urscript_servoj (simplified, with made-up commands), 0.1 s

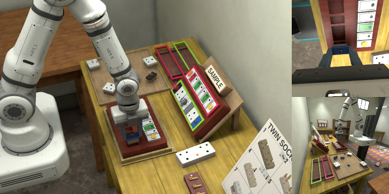R joints 8 23 141 0 16 -98, 387 -46 93, 0 0 -100, 100 1 0, 42. Torso joints 537. Base. Camera 177 -1162 1225, 18 74 -65, 96 -28 -6
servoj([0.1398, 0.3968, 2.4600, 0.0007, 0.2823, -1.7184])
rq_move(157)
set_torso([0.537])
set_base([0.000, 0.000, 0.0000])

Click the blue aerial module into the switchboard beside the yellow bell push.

servoj([0.1410, 0.4084, 2.4630, 0.0014, 0.2682, -1.7198])
rq_move(180)
set_base([0.000, 0.000, -0.0003])
